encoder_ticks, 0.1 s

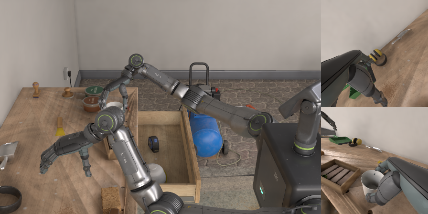R joints 47 67 53 -83 90 160, 683 -613 954, -2 49 -87, 95 29 14, 64, tips 19 16 148, 25 99 149, 5 96 149, -15 93 145, -33 95 130. L joints 82 -5 72 -5 -105 18, 803 -41 1053, 17 4 -99, -98 10 -16, 114, tips 18 13 147, 25 -124 148, 5 -124 149, -15 -125 145, -33 -123 122. Torso joints 534. Camera 568 1076 1895, -5 -88 -48, -100 4 2
2585,2810,2648,1109,3074,3864,64,19,16,148,25,99,149,5,96,149,-15,93,145,-33,95,130,2980,1991,2867,1986,857,2248,114,18,13,147,25,-124,148,5,-124,149,-15,-125,145,-33,-123,122,534

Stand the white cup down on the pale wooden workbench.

2566,2803,2645,1111,3063,3857,49,20,27,147,24,90,149,5,94,149,-15,93,145,-33,95,130,2980,1991,2867,1987,857,2248,114,18,13,147,25,-124,148,5,-124,149,-15,-125,145,-33,-123,122,534
